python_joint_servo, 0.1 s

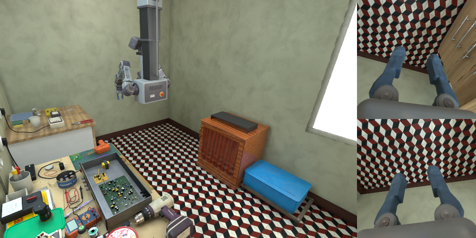R joints 126 20 56 102 63 -29 -11, 390 -132 188, 0 0 -100, 1 100 0, 32. L joints 148 -15 5 107 -13 -39 20, 390 129 189, 0 0 -100, 0 100 0, 32. Torso joints 386. Base. Camera -1420 1058 758, 64 -66 -38, -71 -71 4
right.servo_j([2.193, 0.351, 0.984, 1.774, 1.108, -0.499, -0.195])
right.gripper.move(0.032)
left.servo_j([2.588, -0.258, 0.086, 1.862, -0.224, -0.684, 0.356])
left.gripper.move(0.032)
torso.move(0.386)
base.move(0.000, 0.000, 0.000)

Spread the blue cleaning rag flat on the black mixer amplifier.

right.servo_j([2.192, 0.346, 0.983, 1.764, 1.108, -0.502, -0.199])
left.servo_j([2.585, -0.257, 0.082, 1.855, -0.224, -0.689, 0.354])
base.move(0.027, 0.003, 0.052)
